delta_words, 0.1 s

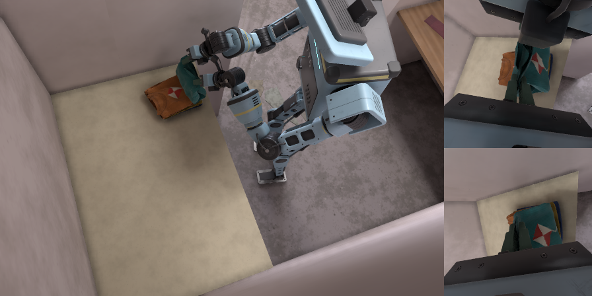R -1 1451 956, -61 79 5, 74 55 39, 7. L 49 1455 860, -66 70 27, 74 54 39, 6. Base. Camera 1670, 10 93 36, 99 -11 0

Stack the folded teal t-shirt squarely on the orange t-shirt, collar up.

R left 13 down 10 near 5 ccw 1 tipright 3 close 1 L left 12 down 10 near 6 tipright 3 close 1 B500500500
